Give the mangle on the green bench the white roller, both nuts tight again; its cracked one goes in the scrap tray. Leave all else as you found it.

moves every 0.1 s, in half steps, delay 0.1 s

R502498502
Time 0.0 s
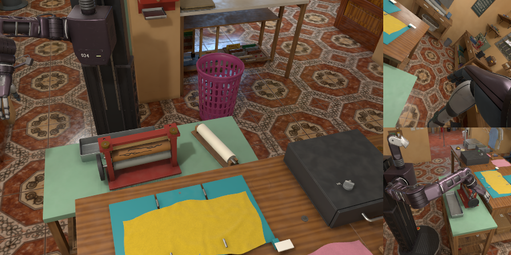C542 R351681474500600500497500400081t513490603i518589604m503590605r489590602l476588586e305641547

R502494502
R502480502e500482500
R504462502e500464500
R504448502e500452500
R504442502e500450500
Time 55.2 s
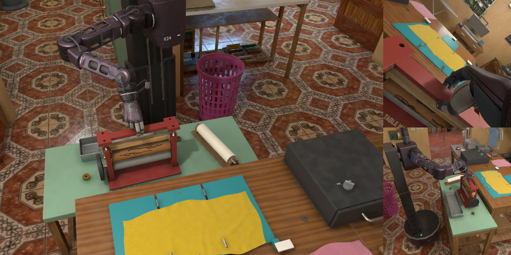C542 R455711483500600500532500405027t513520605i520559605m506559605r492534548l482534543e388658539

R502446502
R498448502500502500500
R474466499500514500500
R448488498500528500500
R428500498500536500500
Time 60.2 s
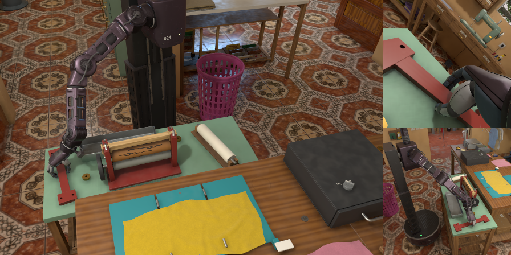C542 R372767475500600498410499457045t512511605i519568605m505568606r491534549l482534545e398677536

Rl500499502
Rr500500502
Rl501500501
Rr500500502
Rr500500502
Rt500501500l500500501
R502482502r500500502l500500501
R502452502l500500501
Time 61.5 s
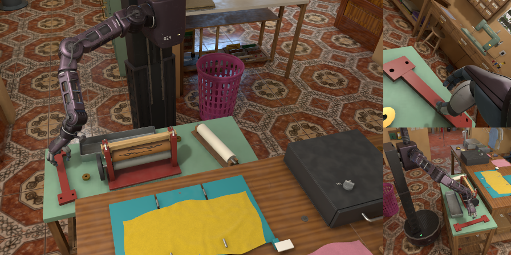C542 R379744476501600498415500447032t513519604i520564605m505564605r491534555l482533550e385660543

R566400506502466500500
R574408506502462500500m500502501r500500501
R582412506502460500500
R586418507500458500500
R588420509500458500500
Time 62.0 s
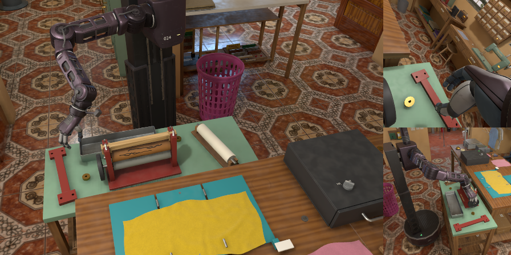C542 R397721477500600499436499423035t513515604i520563605m505563605r491534556l482533550e378652550

R588428509500458500500e492498510
R588444509502458500500
R588460507502458500500
R586474507500458500500
R584486506500458498500
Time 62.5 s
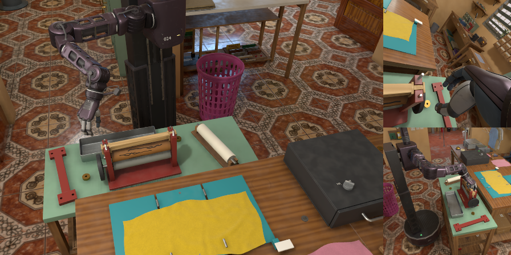C542 R418708480500600499468499405036t513515604i520563605m505563605r491534556l482533550e379652550

R584494508500458498500
R586498509500458500500
R584500508500458500500
R586500509502458500500
R584500508502458500500
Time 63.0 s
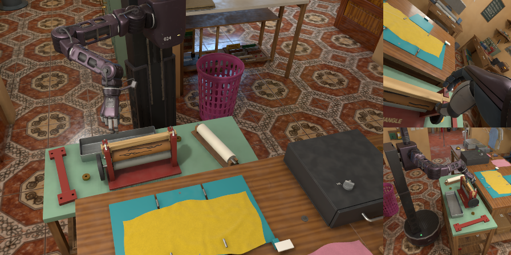C542 R439708482500600500504500400036t513515604i520563605m505563605r491534556l482533550e383654544

R584500508500458500500
R580500508500460500500
R564510506500470500500
R534526503
R510538502500496500500
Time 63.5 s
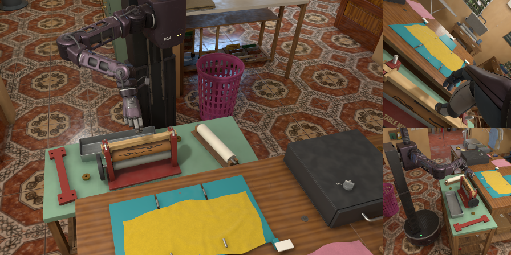C542 R455710483500600500531500405036t513515604i520563605m505563605r491534556l482533550e389658538

R500536502
R498524502
R500510502
hold
hold
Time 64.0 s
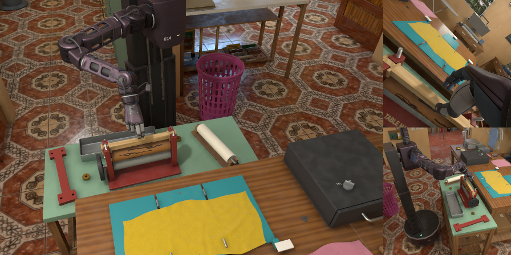C542 R455715483500600500531500405036t513515604i520563605m505563605r491534556l482533550e389659538

hold
hold
hold
R502500500
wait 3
R500522502
R500544502e504500494
R500554502500498498500e506506496
R502544502498498498500
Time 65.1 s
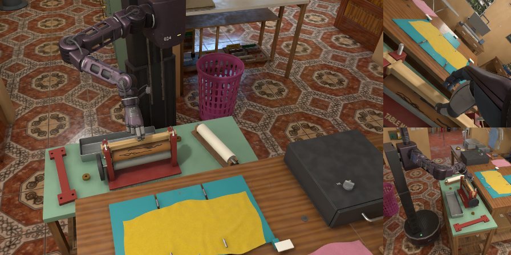C542 R455721483500600500531500405036t513515604i520563605m505563605r491534556l482533550e390660537

R500530504
hold
hold
Rt500505500i500495500m500495500
hold
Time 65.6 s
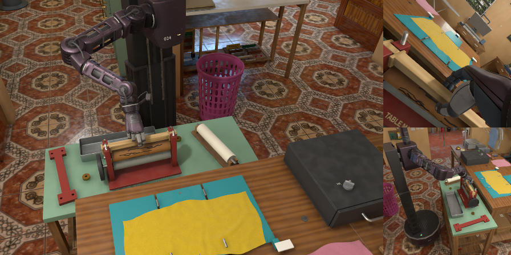C542 R455726483501600500532500405035t513515604i520563605m505563605r491534556l482533550e391661537

Ri500495500m500495500
Rt500503500i500495500m500495500
Rt500503500i500495500m500495500
Ri500495500m500495500
Rt499503500i500494500m500495500
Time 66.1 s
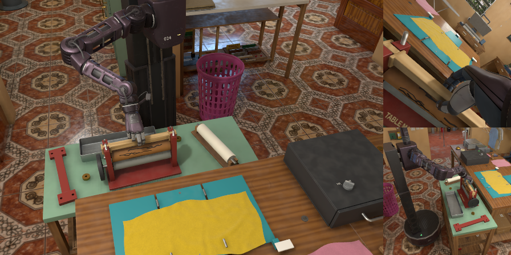C542 R455726483501600500532500405021t513521604i520555606m505555605r491534556l482533550e391661537

Rt499500500i500499500m500499500
Rt501512497i499494498m500494497r500500499l500500499
Rt503524491i498488495m499489494r500500497l500500498
Rt504532486i498483493m499485492l501500498
Rl501500498
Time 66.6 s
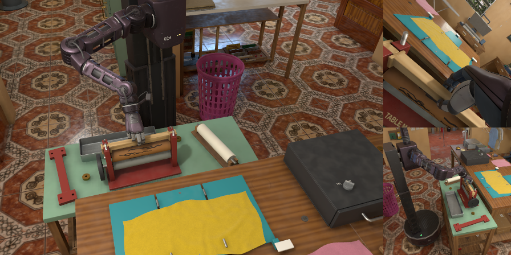C542 R455726483501600500532500405017t513524604i520553605m505553605r492534554l482533549e391661537

R502498502t503531486i497483493m499484493r500500498l501501498
Rr500500498
Rr500500498l500500498
hold
R500492502t505531486r500500498l500500498
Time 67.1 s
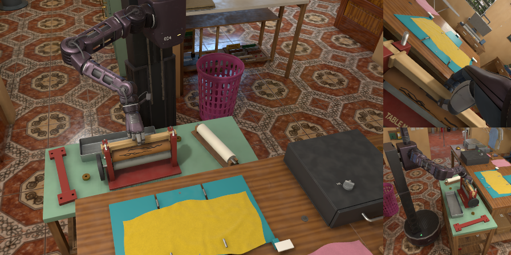C542 R455726483501600500532500405016t512524604i518553605m504553605r492534551l482533546e391661537

R500478502
R500466500
R502458502r500501498l500501498
R502452504
R498446502
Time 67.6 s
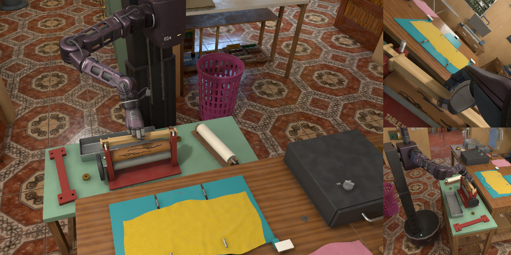C542 R455720483501600500532500405016t513524604i518553605m504553605r492535548l482534543e390659538

R498432500
R496424502
R500426504t503531486r500501499l500501500
R502426502
R520440509500494500500
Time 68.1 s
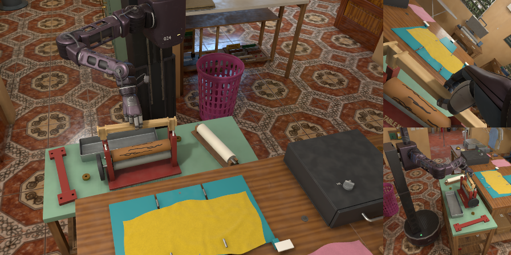C542 R455702483501600500532499405016t513524604i518553605m504552605r492535547l482535543e388656539

R547468523500480500500
R573490536500468500500
R585500541500462502500
R589500541500460500500
R589500543502460500500e537508469
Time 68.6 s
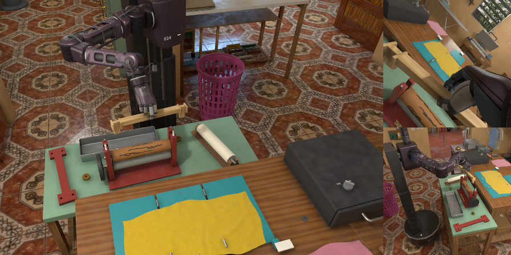C542 R471698491500600500555499416016t513524604i518553605m504552605r492536547l482535543e394657534

R587498543502460500500e545504467
R589498545500460500500e547504467
R589498543500460498500t501531485
R587498543500460498500
R587500543500460500500
